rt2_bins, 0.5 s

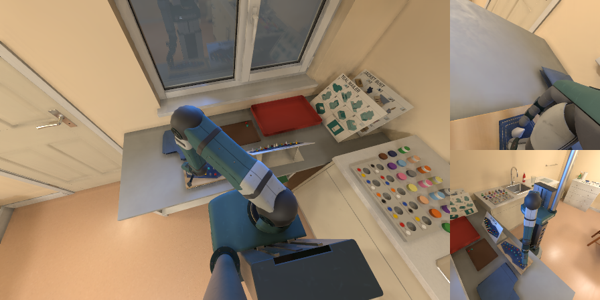R 394 312 43, 0 0 -100, 75 66 0, 12, tips 15 28 124, 15 66 125, 7 44 71. Base. Camera 6 161 933, 50 -9 -86, -19 -98 0

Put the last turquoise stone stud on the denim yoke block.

0 143 106 157 128 128 112 229 128 128 128 128 128 128 128 128 130 128 128 128
